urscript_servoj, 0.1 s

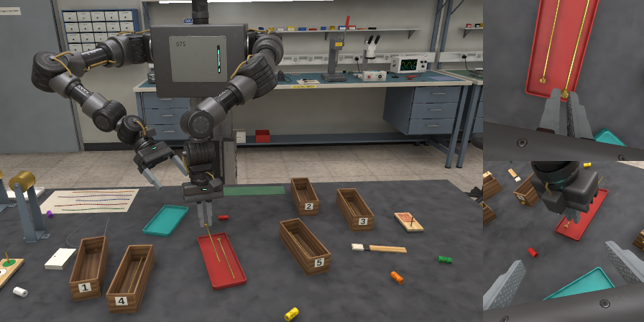R joints 86 29 -125 110 -3 -22 -92, 528 -25 168, 37 68 -63, 88 -48 0, 110. L joints 84 0 -119 57 -61 2 -7, 625 90 77, 13 5 -99, 36 -93 0, 11. Torso joints 831. Base. Camera 1530 279 635, -92 -8 -37, -8 100 -2
servoj([1.5079, 0.5023, -2.1759, 1.9263, -0.0467, -0.3856, -1.5992]) # right
rq_move(0) # right
servoj([1.4661, -0.0043, -2.0731, 1.0004, -1.0708, 0.0291, -0.1278]) # left
rq_move(230) # left
set_torso([0.831])
set_base([0.000, 0.000, 0.0000])

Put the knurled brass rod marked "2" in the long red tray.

servoj([1.4221, -0.0198, -2.0918, 0.9379, -1.0419, 0.0426, -0.1594]) # left
rq_move(255) # left
set_base([0.000, 0.000, -0.0004])
